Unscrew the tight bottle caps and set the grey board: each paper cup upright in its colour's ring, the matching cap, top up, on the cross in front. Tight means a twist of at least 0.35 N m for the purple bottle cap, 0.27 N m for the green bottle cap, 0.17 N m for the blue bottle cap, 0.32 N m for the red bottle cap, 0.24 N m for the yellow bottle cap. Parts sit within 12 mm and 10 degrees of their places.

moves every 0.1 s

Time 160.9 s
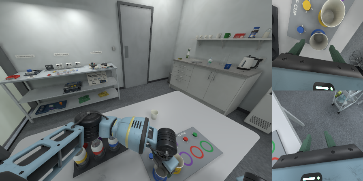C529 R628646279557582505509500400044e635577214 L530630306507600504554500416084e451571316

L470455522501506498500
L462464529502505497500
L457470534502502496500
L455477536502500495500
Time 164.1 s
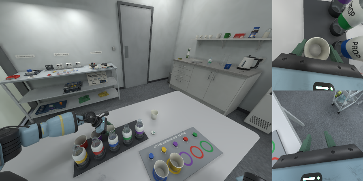C529 R628646279557582505509500400044e635577214 L457645364559580515524500403073e383576296

hold
L499500500500500500489
hold
hold
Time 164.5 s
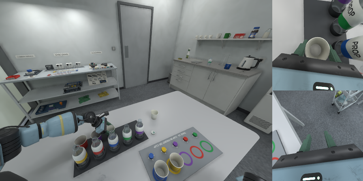C529 R628646279557582505509500400044e635577214 L457645364559580515524500403065e383576296

hold
hold
hold
L502486501500499500500
L505471502500498500500
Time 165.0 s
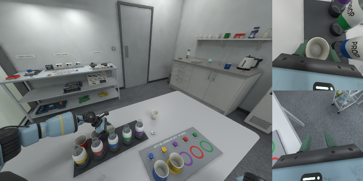C529 R628646279557582505509500400044e635577214 L457644364559580515525500403063e383575296

L512456504500495500500
L520449505500492501500
L525444507500490500500
L529444507500489500500
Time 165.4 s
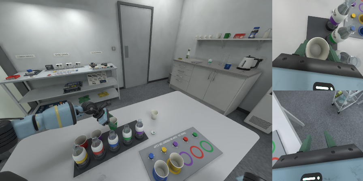C529 R628646279557582505509500400044e635577214 L464622366556580521535500406063e382567298

L533447507500489500500e513480516
L537450509500489500500e520482520
L543456510500488500500e528484523
L548464510500488500500
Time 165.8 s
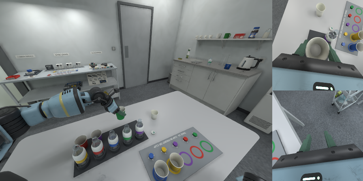C529 R628646279557582505509500400044e635577214 L480601369552580530550500414063e390560307

L554475511500488500500
L558489512500488500500
L559503512500489500500
L557515511500489500500
